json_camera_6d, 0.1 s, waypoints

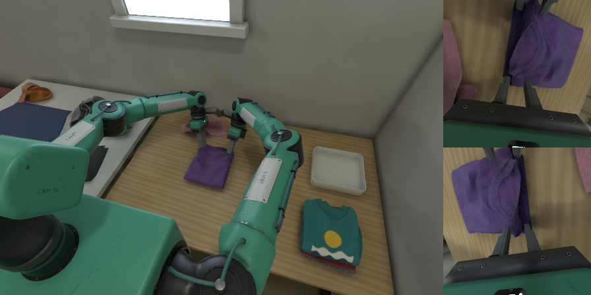R 41 8 1064, -23 84 49, 27 -42 86, 29. L -90 -21 1094, 10 91 41, -28 42 -86, 28. Base. Camera 871, -5 -64 -77
{"right": {"position": [0.041, 0.008, 1.064], "rotation": [-0.933, -0.333, 0.134, 0.275, -0.424, 0.863], "gripper": 0.029}, "left": {"position": [-0.090, -0.021, 1.094], "rotation": [0.955, 0.033, -0.296, -0.282, 0.418, -0.863], "gripper": 0.028}, "base": [0.000, 0.000, 0.000]}

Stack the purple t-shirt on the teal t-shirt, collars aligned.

{"right": {"position": [0.046, -0.003, 1.074], "rotation": [-0.936, -0.326, 0.129, 0.281, -0.476, 0.834], "gripper": 0.029}, "left": {"position": [-0.087, -0.032, 1.104], "rotation": [0.952, 0.039, -0.304, -0.286, 0.471, -0.835], "gripper": 0.028}, "base": [0.000, 0.000, 0.000]}
